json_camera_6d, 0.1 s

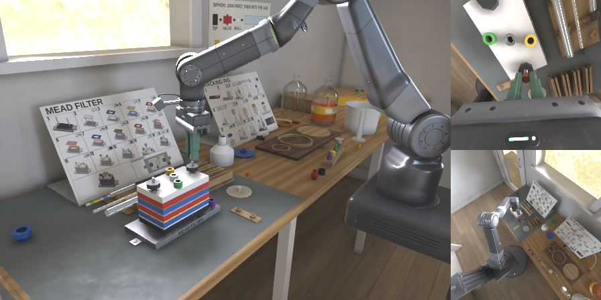R -87 11 934, -2 93 36, -51 -32 80, 14. Base. Camera 522, 3 -93 -36
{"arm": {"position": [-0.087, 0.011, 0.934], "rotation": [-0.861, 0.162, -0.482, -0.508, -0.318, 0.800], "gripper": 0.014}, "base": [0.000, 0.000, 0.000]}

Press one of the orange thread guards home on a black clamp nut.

{"arm": {"position": [-0.088, 0.012, 0.934], "rotation": [-0.861, 0.163, -0.481, -0.507, -0.318, 0.801], "gripper": 0.000}, "base": [0.000, 0.000, 0.000]}
